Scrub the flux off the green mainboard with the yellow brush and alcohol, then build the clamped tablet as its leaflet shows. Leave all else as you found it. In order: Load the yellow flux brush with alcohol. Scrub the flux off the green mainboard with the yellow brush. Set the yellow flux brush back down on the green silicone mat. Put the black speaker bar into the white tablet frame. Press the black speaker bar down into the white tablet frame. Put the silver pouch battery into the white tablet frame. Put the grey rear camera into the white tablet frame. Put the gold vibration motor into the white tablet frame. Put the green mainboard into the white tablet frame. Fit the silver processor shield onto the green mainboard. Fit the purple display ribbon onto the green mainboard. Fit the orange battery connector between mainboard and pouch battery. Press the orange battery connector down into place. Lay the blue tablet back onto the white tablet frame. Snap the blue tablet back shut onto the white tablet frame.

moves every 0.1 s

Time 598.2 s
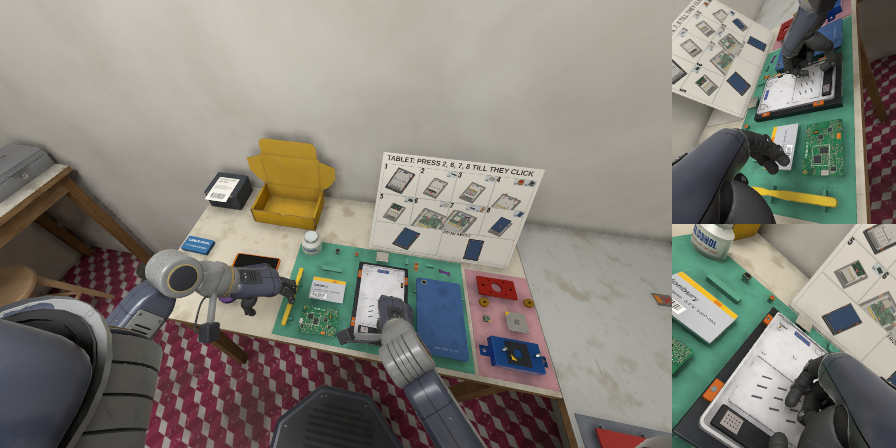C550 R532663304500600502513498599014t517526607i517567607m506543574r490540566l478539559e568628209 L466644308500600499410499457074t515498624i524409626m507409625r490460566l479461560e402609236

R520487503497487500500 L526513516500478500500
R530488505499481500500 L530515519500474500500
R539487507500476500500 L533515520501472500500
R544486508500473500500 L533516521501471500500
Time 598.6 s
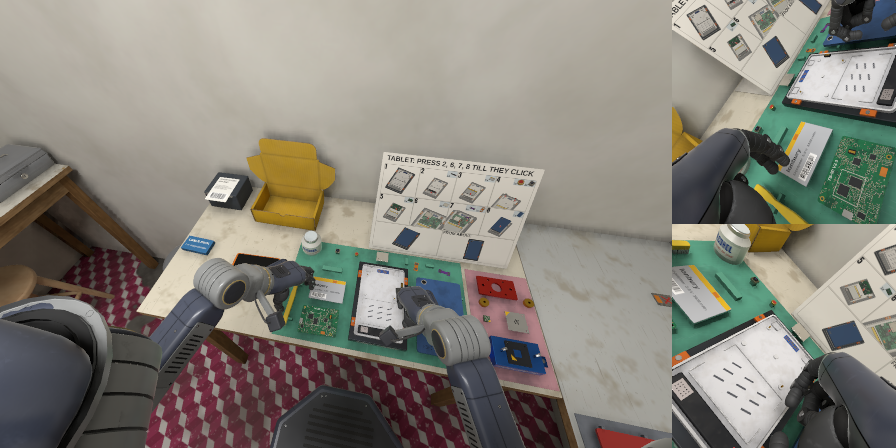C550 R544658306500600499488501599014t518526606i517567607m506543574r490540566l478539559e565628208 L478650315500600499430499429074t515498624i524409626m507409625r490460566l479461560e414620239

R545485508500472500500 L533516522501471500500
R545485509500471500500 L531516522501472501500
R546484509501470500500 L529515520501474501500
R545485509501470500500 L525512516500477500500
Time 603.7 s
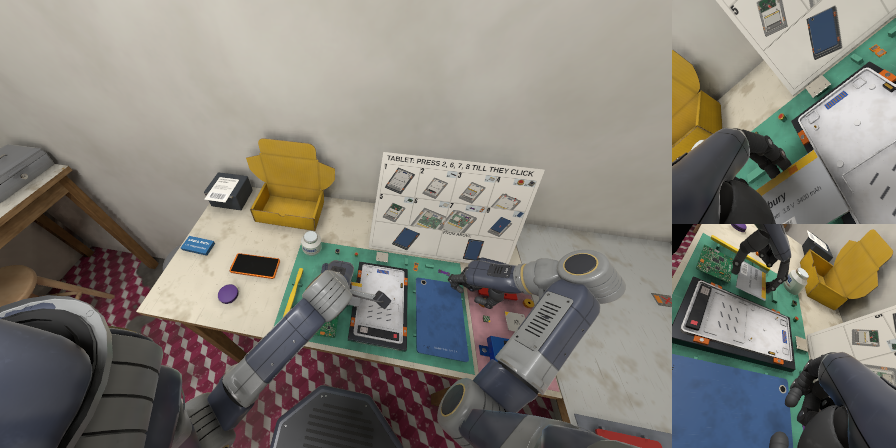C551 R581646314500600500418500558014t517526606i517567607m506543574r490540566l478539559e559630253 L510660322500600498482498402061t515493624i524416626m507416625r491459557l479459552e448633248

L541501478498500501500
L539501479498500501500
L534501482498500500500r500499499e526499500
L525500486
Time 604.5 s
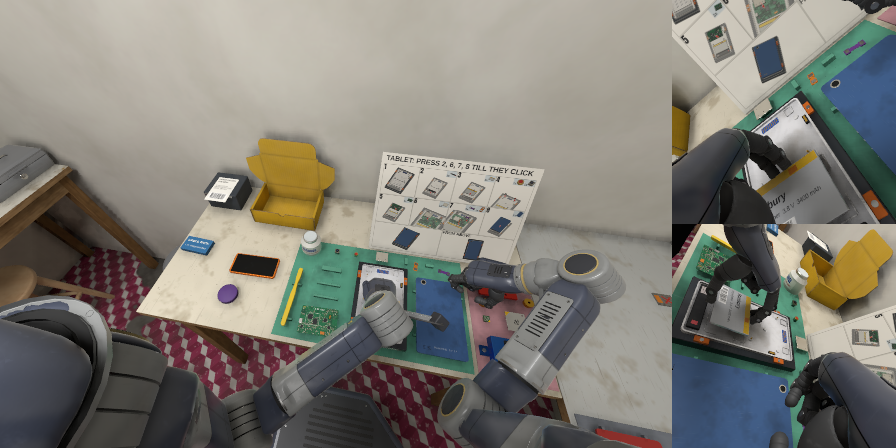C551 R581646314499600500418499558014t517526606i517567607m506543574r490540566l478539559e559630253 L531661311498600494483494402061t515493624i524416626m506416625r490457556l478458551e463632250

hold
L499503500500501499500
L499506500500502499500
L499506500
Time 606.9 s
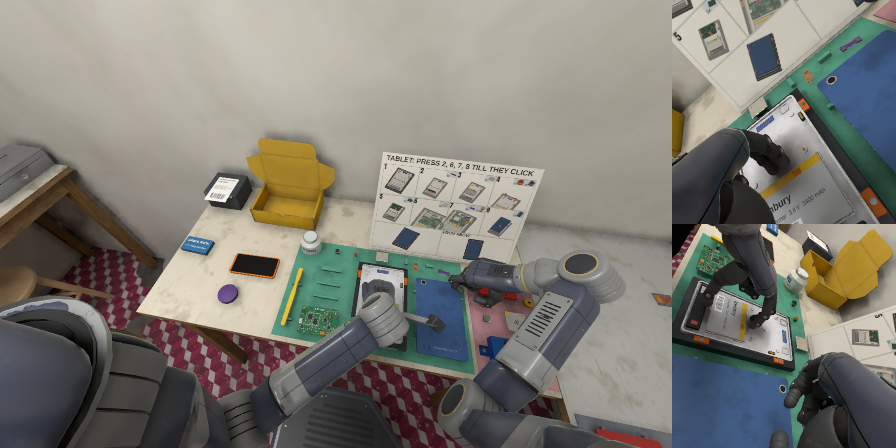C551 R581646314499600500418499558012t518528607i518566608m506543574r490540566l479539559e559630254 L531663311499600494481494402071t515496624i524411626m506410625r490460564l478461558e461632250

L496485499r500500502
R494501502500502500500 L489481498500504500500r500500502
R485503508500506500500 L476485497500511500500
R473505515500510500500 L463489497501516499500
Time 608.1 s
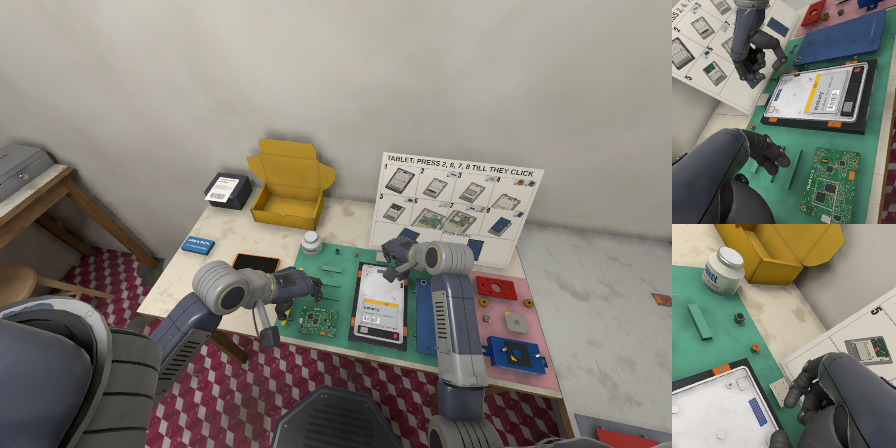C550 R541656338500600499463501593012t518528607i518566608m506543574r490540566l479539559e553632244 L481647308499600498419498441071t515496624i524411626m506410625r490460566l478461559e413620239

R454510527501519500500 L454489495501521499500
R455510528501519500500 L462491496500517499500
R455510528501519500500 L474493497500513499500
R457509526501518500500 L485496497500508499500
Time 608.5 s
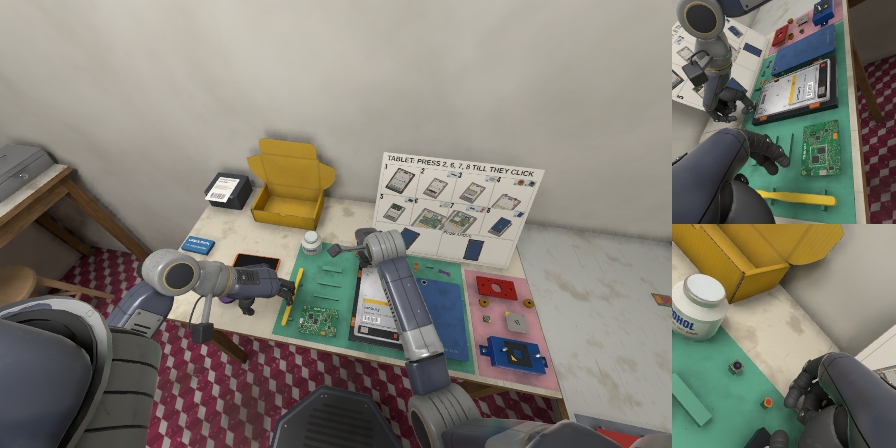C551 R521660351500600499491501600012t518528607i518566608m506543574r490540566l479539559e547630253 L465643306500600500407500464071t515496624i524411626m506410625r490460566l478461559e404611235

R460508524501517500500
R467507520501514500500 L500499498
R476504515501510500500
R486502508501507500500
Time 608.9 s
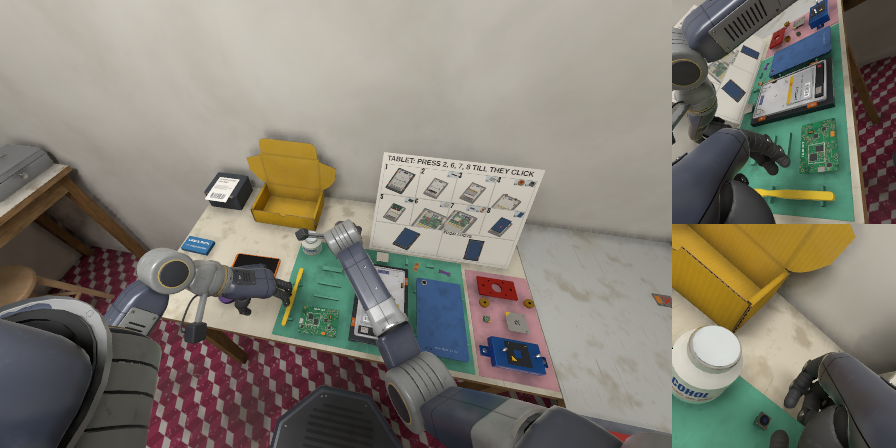C551 R505664360500600500513500599012t518528607i518566608m506543574r490540566l479539559e538624263 L463642306501600500406501466071t515496624i524411626m506410625r490460566l478461559e404611234

R495500502
hold
hold
hold
hold
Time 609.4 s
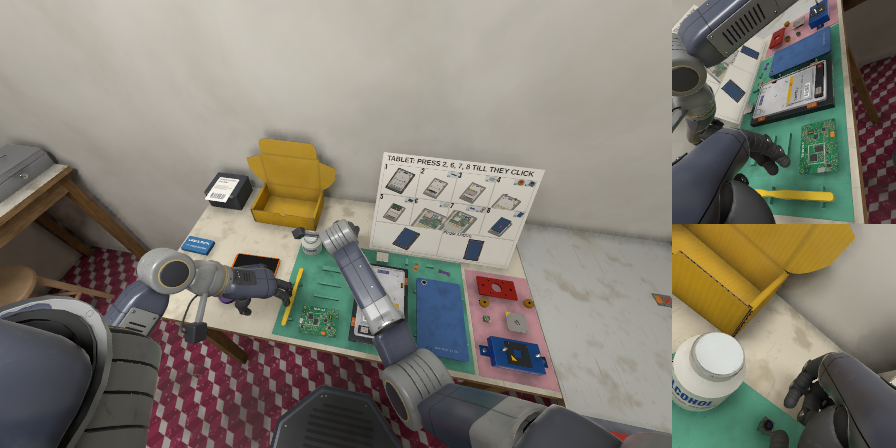C551 R505664361500600501514499599012t518528607i518566608m506543574r490540566l479539559e537623264 L463642306501600500406500466071t515496624i524411626m506410625r490460566l478461559e403611234

R502500500 L502500499
hold
hold
hold
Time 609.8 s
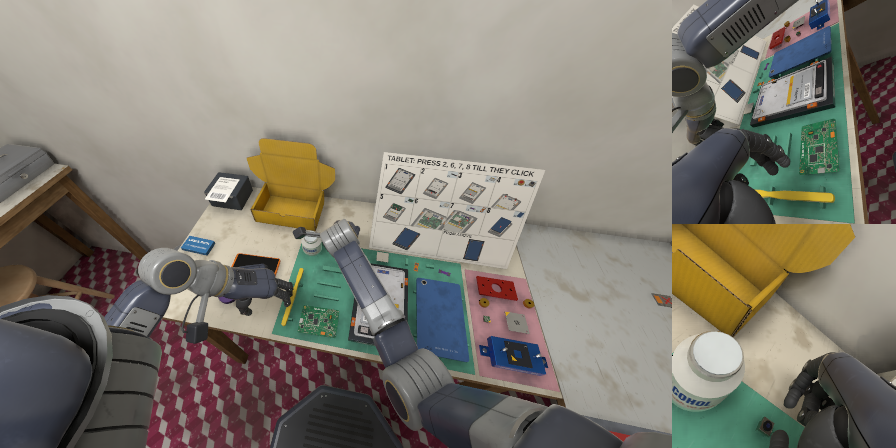C551 R505664361500600500514500599012t518528607i518566608m506543574r490540566l479539559e537623264 L464643306501600500406500466071t515496624i524411626m506410625r490460566l478461559e404611235

R501505499499502500500
R500511499499503500500
R500511499500502500500
R500508499
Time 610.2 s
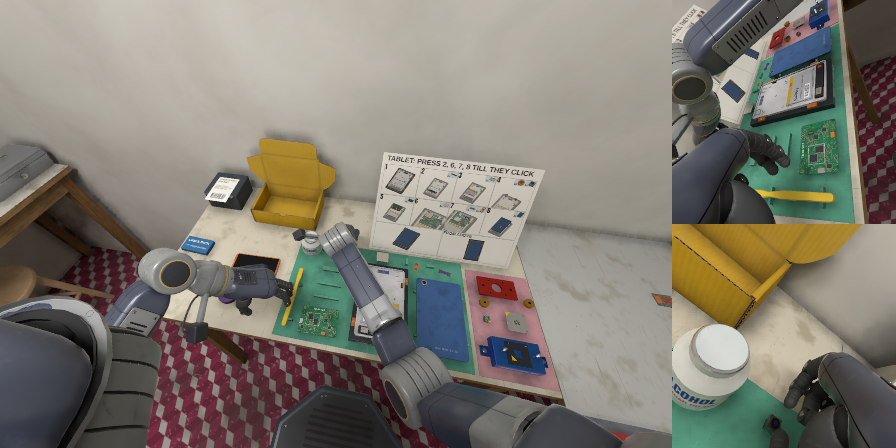C551 R505668361500600500517500598012t518528607i518566608m506543574r490540566l479539559e537623264 L464643306501600500406500466071t515496624i524411626m506410625r490460566l478461559e404611234

R501507499500501500500
R501505499
R500503499
hold
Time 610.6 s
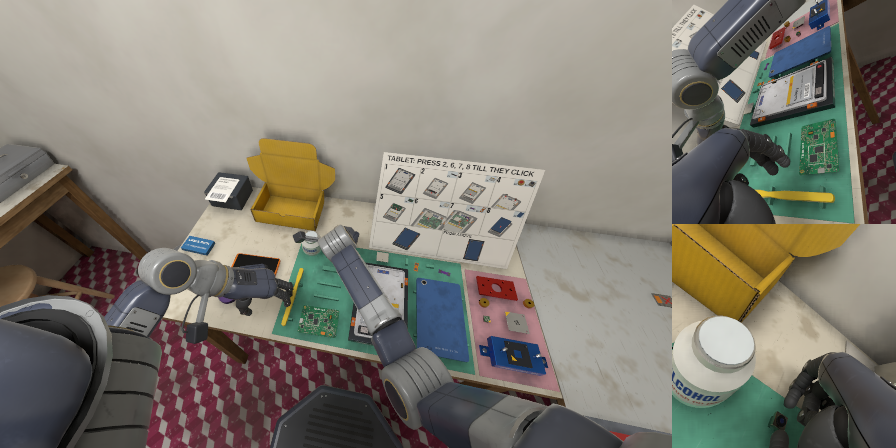C551 R505671361500600499518501598012t518528607i518566608m506543574r490540566l479539559e537623265 L464643306501600500406500466071t515496624i524411626m506410625r490460566l478461559e404611235

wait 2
Rt500505500i500495500
R501499499
Ri500495500
Rt500502500i501495500
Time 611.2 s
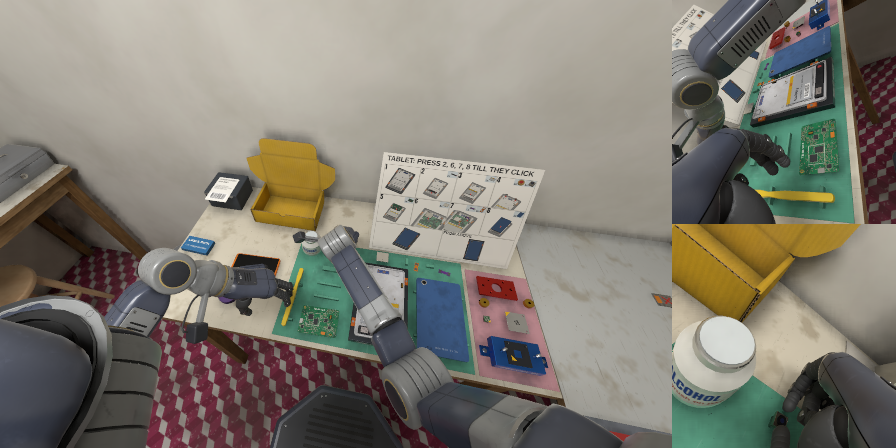C551 R505671361500600500518500598005t518532607i518562608m506543574r490540566l479539559e537623265 L464643306501600500406500466071t515496624i524411626m506410625r490460566l478461559e404611235

Ri501495500
Rt500502500i501494500
Ri500499500
Rt500501498i500498498
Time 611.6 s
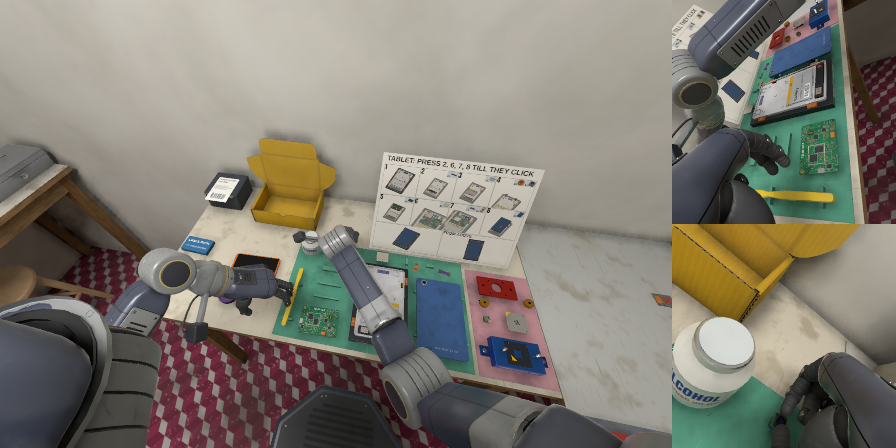C551 R505670361500600500518500598002t517533607i519558609m506543574r490540566l479539559e537623265 L464643306501600500406500466071t515496624i524411626m506410625r490460566l478461559e404611235

Rt500503497i500496497m500500497r500500497l500500498
Rl501500497
R501497499t501504498i501495498m500500497r500500497
R501492499m500500497r500500497l501501497
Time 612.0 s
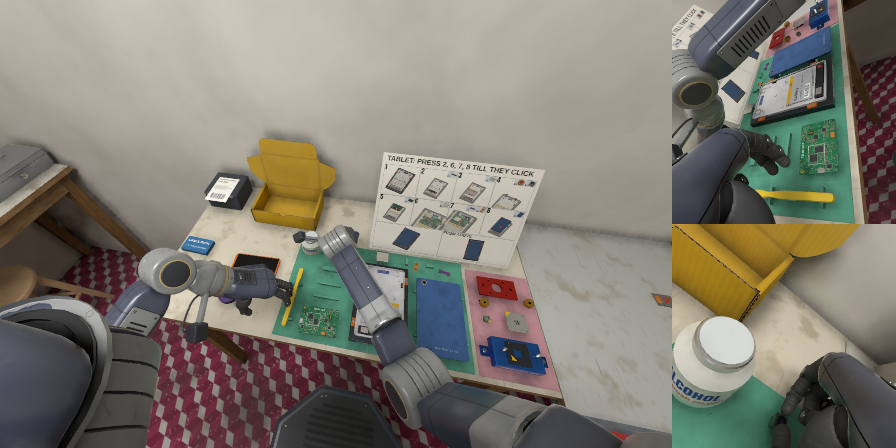C551 R505670361500600499518501598002t517533606i518558608m506543571r490540563l479539557e537623265 L464643306501600500406500466071t515496624i524411626m506410625r490460566l478461559e404611235

R501487499m500500497r500500497
R502483498m500500497r500500497l500500498
R508484493m500500497r500501497l500500498
R517490487
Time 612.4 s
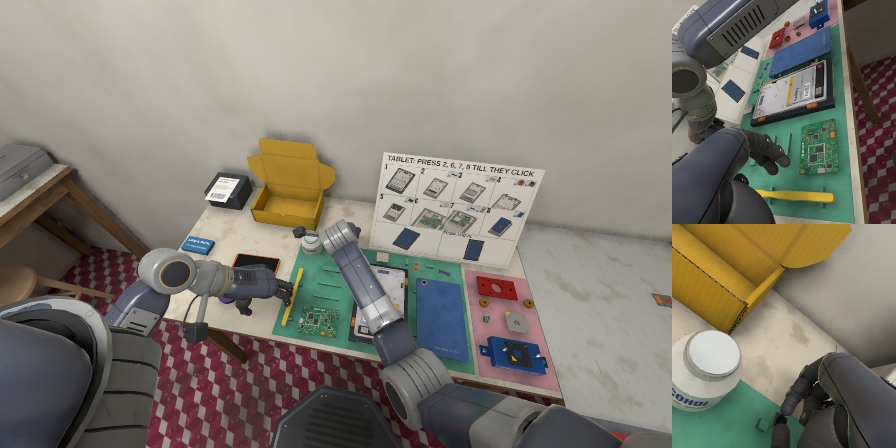C551 R506664360500600500518500598002t518533607i518558608m506544567r490540560l479539554e537624264 L464643306501600500406501466071t515496624i524411626m506410625r490460566l478461559e404611234

R526496481m500501497l500501499
R533500475
R535502473t500503498r499501499l500501499
R533502475
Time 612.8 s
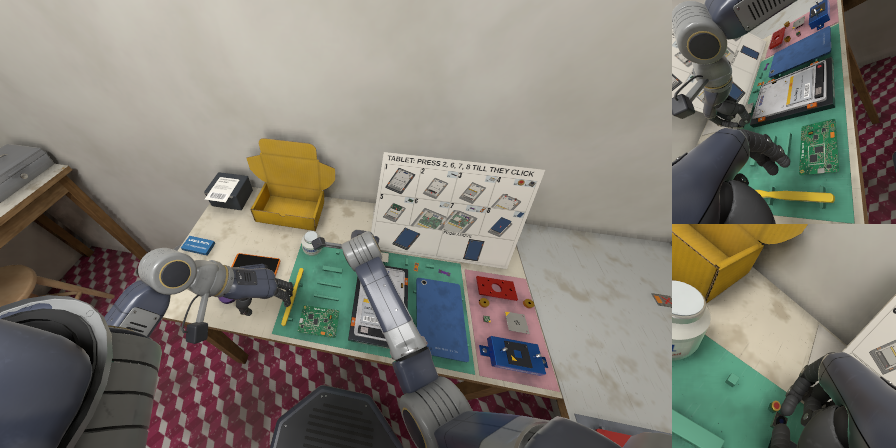C551 R519664350500600500518500598003t518533607i518558608m506545564r490541558l479541553e545629253 L464642306501600500406500466071t515496624i524411626m506410625r490460566l478461559e403611235

R527501480 L500500499
R520501485
R511501491
R505500496
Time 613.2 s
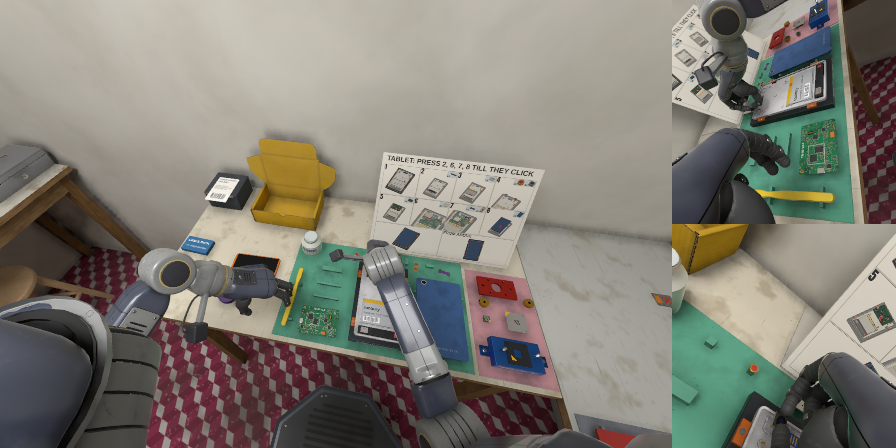C550 R528664344500600500518500598003t518533607i518558608m506545564r490542558l478541552e550631246 L463643306501600500406501466071t515496624i524411626m506410625r490460566l478461559e403611235

hold
hold
hold
R500505500
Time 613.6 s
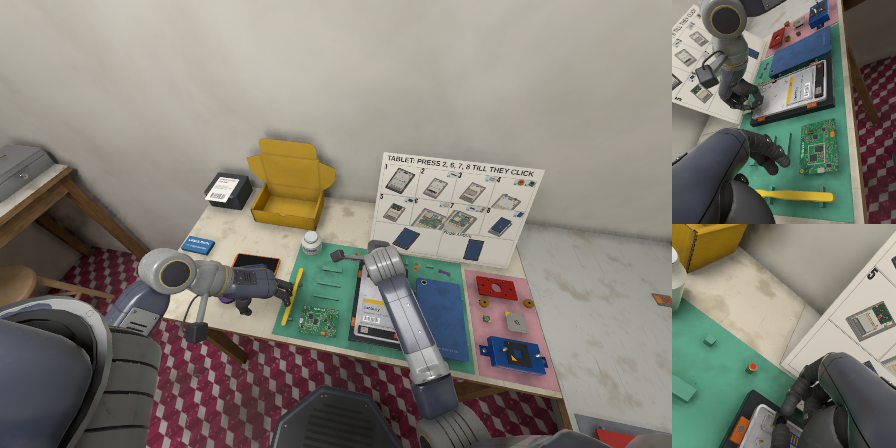C551 R528664343500600500518500598003t518533607i518558608m506545564r490542558l478541552e550632246 L463643306501600500406500466071t515496624i524411626m506410625r490460566l478461559e403611235

R500510500
R501510499
R501506499
hold
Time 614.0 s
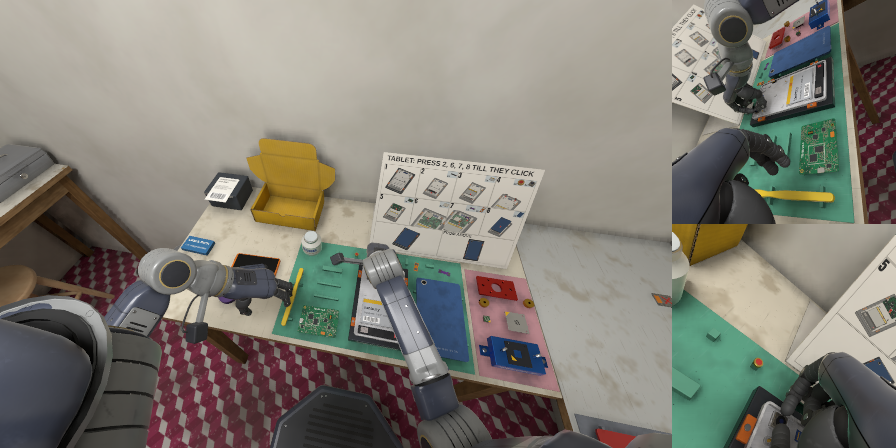C551 R528668344500600500518500598003t518533607i518558608m506545564r490542558l478541552e550632245 L463643306501600500406500466071t515496624i524411626m506410625r490460566l478461559e403611235

R501500499
R501500499
hold
Rt500502499i501496498
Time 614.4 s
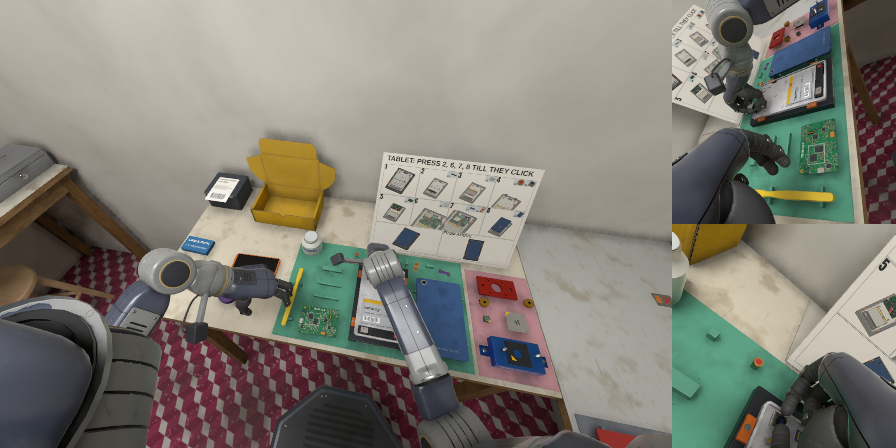C551 R528668344500600500518500598003t518533607i518558608m506545564r490542558l478541552e550632245 L463643306501600500406500466071t515496624i524411626m506410625r490460566l478461559e403611235

Rt500501499i500499499
Rt500499500i500501500
Rt500497500i500502500
Rt500496501i500504500
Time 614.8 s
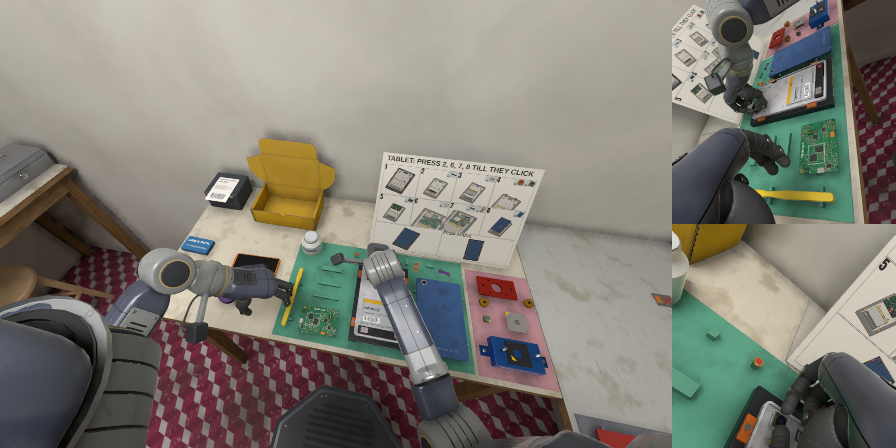C551 R528668344500600500518500598004t518532606i519559608m506545564r490542558l478541552e550632245 L463643306501600500406500466071t515496624i524411626m506410625r490460566l478461559e403611235

Rt500495501i499507500m500499503r500500502l500500502
Rt500497500m500499506r500500504l500499504
R500500499500499500500t499497500m500499507r500499503l500499503
R500500498m500500506r500500502
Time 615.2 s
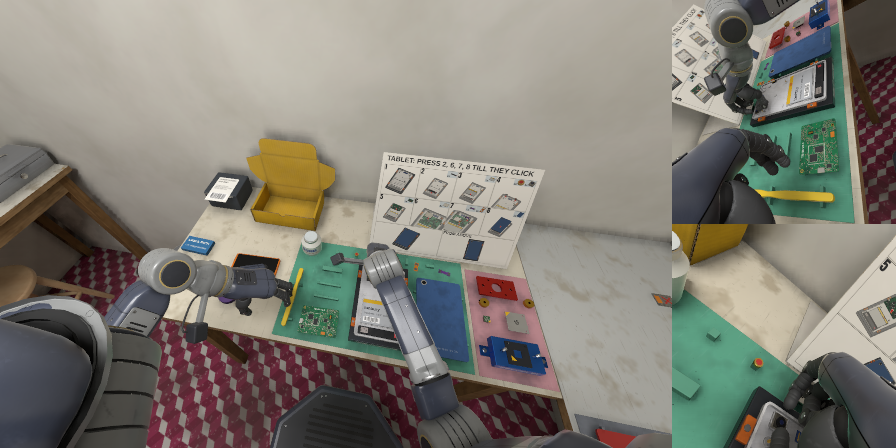C551 R528668344500600499518501598009t518530606i518565608m506543570r490541561l478540555e550632245 L463643306501600500406500466071t515496624i524411626m506410625r490460566l478461559e403611234

Ri500500499r500500502l500500502
Rm500500502r500500502
Rr500500502
R501498499m500500501r500500502l501500502
R500491499t500497501r500500502
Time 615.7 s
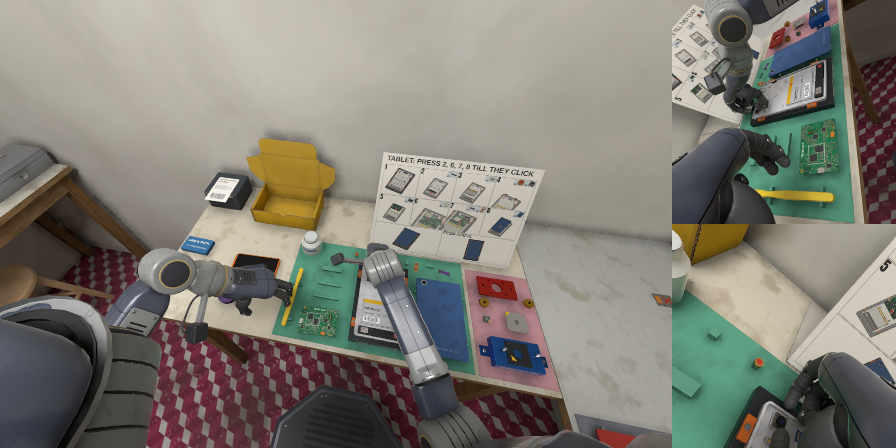C551 R528668344500600499517501598011t517528606i518565607m506543574r490541564l478540558e550632245 L463643306501600500406500466071t515496624i524411626m506410625r490460566l478461559e403611234

R499485501
R499487503501495500500t500501500r500499501l500499501
R498493504501489500500r500499501
R497497506500482500500
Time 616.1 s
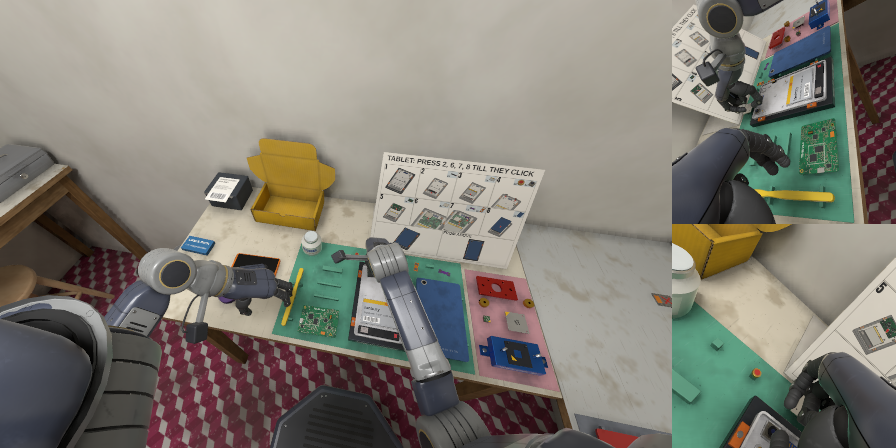C551 R527663345500600500506500600011t517528606i518565607m506543574r490540566l478539559e550631247 L463643306501600500406500466071t515496624i524411626m506410625r490460566l478461559e404611235

R495498508500476500500
R494500509500472501500l501500500
R493501511500469501500
R493501512501468500500e496494521
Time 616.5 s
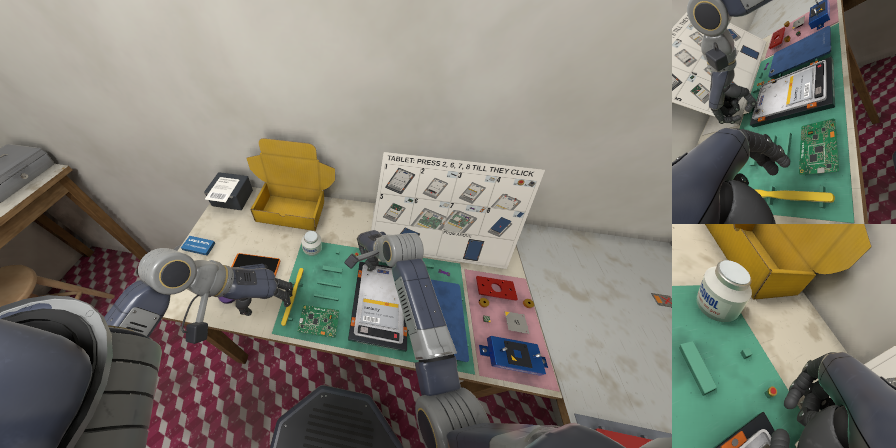C551 R524664350500600499462501593010t517529606i518565607m506543574r490540566l479539560e550630252 L463643306501600500406500466071t515496624i524411626m506410625r490460566l478461559e403611235

R493501511501468500500
R493501511500469500500
R494501512500469500500
R494500510500471501500
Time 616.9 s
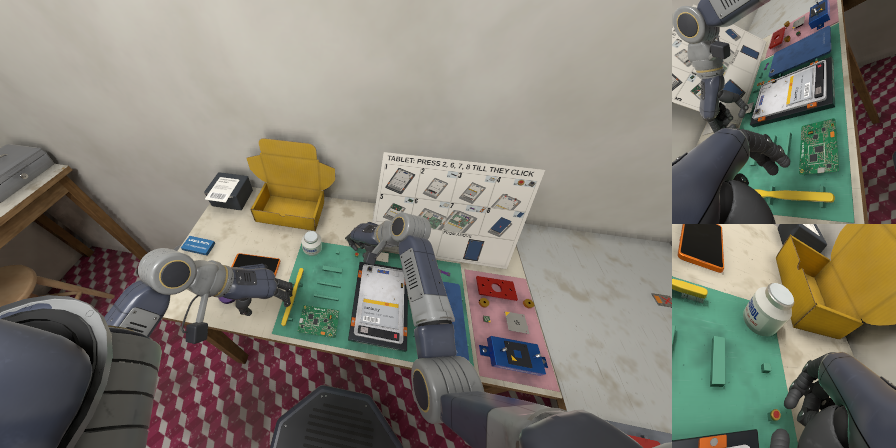C551 R521665356500600499424501565010t517529606i518565607m506543574r490540566l479539560e549626264 L463643306501600500406500466071t515496624i524411626m506410625r490460566l478461559e404611234

R495500509501475501500
R496500506501481500500
R497500504500487500500
R499499501500493500500
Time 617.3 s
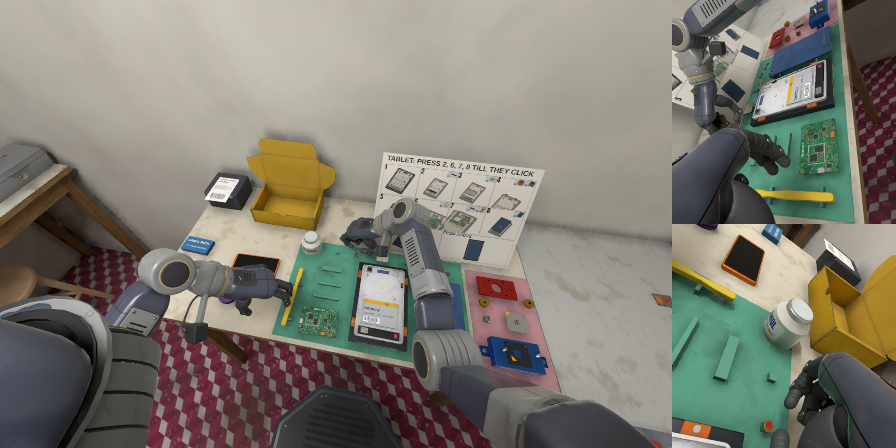C551 R519665359500600500410500543010t517529606i518565607m506543574r490540566l479539560e550620274 L463643306501600500406500466071t515496624i524411626m506410625r490460566l478461559e403611234

hold
hold
R501500499
hold
R500501499
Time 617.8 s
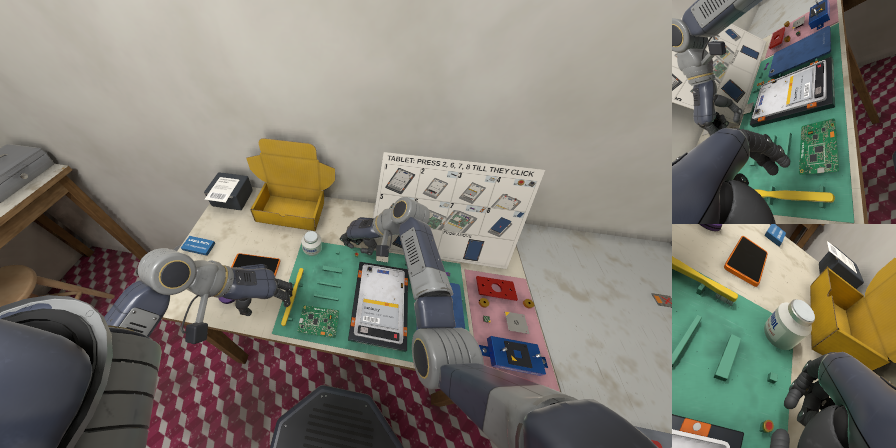C551 R519665359500600500410500543010t517529606i518565607m506543574r490540566l479539560e550620275 L463643306501600500406500466071t515496624i524411626m506410625r490460566l478461559e403611234

R500506500
R500511500
R500511500
R500509499
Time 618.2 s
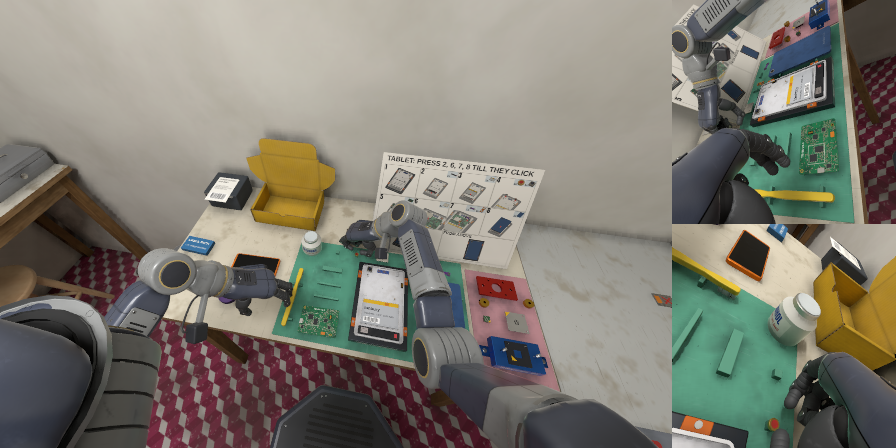C551 R518669359500600500410500543010t517529606i518565607m506543574r490540566l479539560e550620275 L463643306501600500406500466071t515496624i524411626m506410625r490460566l478461559e403611234

R500507499
R501506499
hold
R501500499
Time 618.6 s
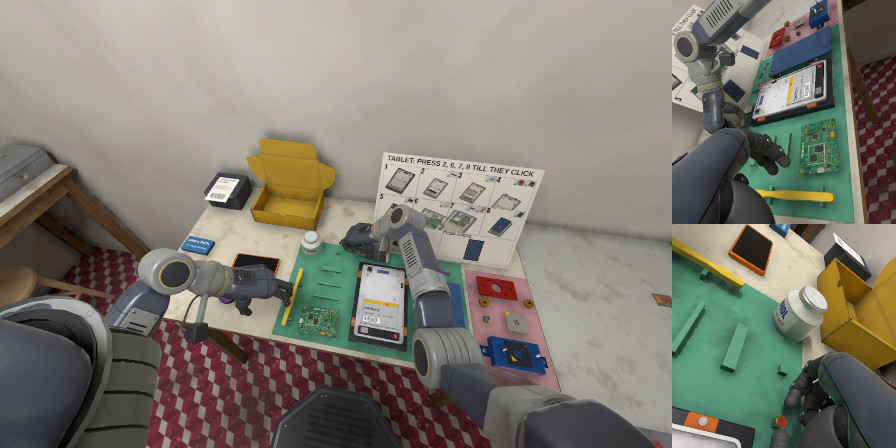C551 R518672359500600500410500543010t517529606i518565607m506543574r490540566l479539560e550620275 L463643306501600500406500466071t515496624i524411626m506410625r490460566l478461559e403611234

hold
hold
Rt500505500i500495500
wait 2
Ri500495500
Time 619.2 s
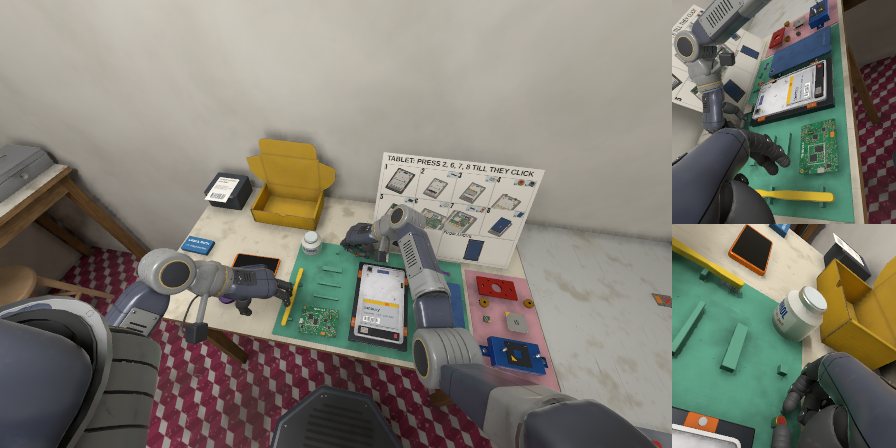C551 R518672359500600500410500543004t517533606i518561608m506543574r490540566l479539560e550620275 L463643306501600500406500466071t515496624i524411626m506410625r490460566l478461559e403611234

Rt500501500
Rt500501500i500495500
Rt500502500i500495500
Rt500503500i500497500
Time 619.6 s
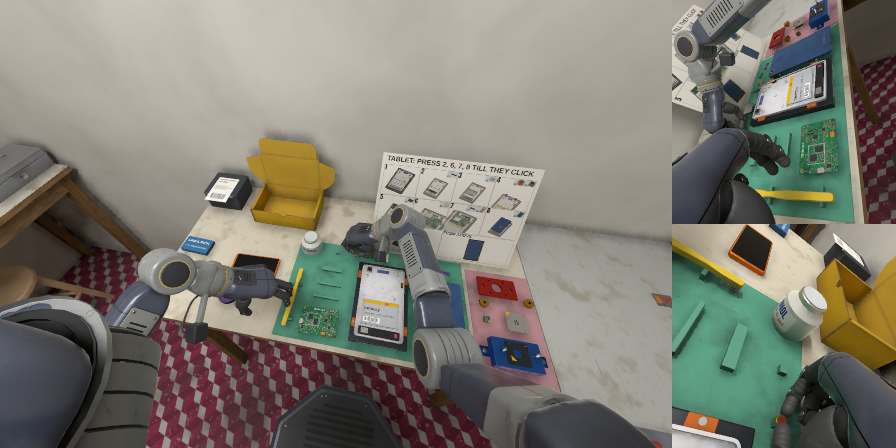C551 R518671359500600500410500543000t517534607i518557608m506543574r490540566l479539560e550620275 L463643306501600500406500466071t515496624i524411626m506410625r490460566l478461559e403611234

Rt500501499i500498499
Rt501502498i501498498m500500497r500500497l500500498
R501498499
R501492499t501504498i501496498m500500497r500500497l501500497
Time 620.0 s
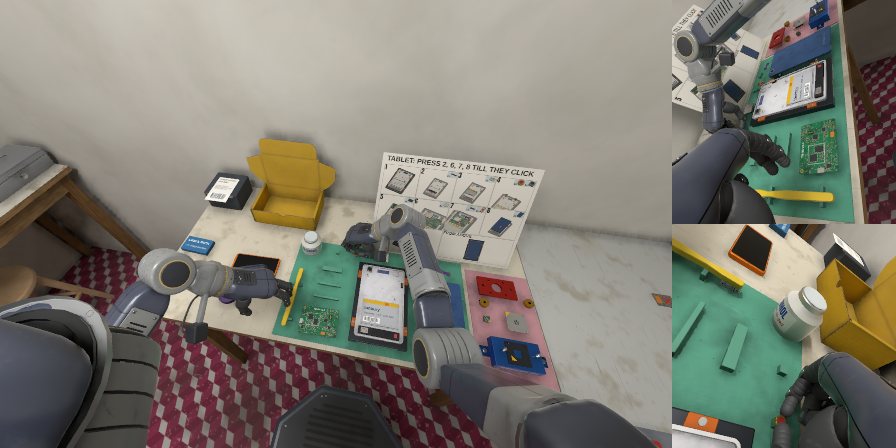C551 R518671359500600500410500543000t518534606i519556608m507543572r490540564l479539558e550620275 L463643306501600500406500466071t515496624i524411626m506410625r490460566l478461559e403611234

R502486498m500500497r500500497
R503483496m500500497l501501498
R510485492
R521491486m500500497r500501498l500501498
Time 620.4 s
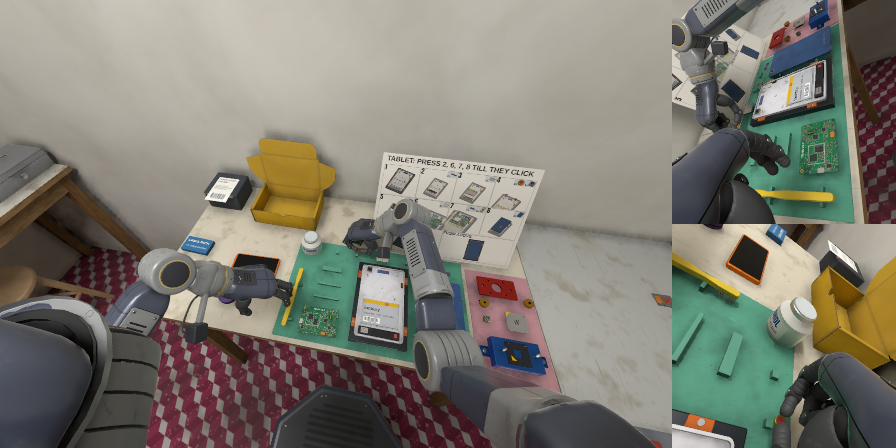C551 R519666358500600500410500543000t518534606i519556608m507543569r490540561l479540556e550621273 L463643306501600500406501466071t515496624i524411626m506410625r490460566l478461559e404611234

R531497480
R538500474
R540502473
R538502475
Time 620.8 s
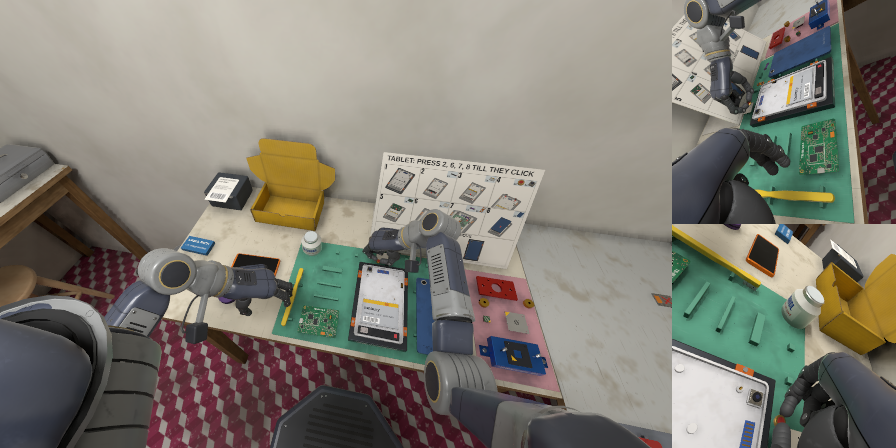C551 R536665348500600500410500543000t518534606i519556608m507543566r490541560l479540554e555626265 L463643306501600500406500466071t515496624i524411626m506410625r490460566l478461559e403611234

R531502479
R522501485
R513500491
R506500496
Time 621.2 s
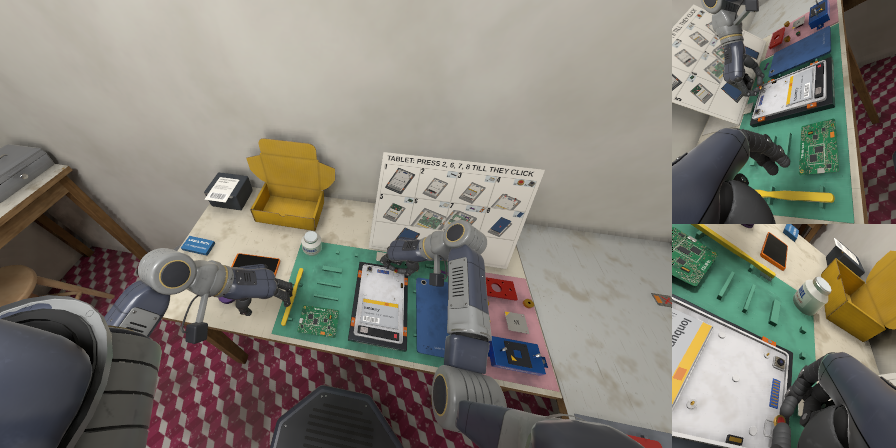C551 R546665341500600500410500543000t518534606i519556608m507543566r490541560l479540554e557628260 L463643306501600500406500466071t515496624i524411626m506410625r490460566l478461559e403611235

hold
hold
hold
hold
R500504499
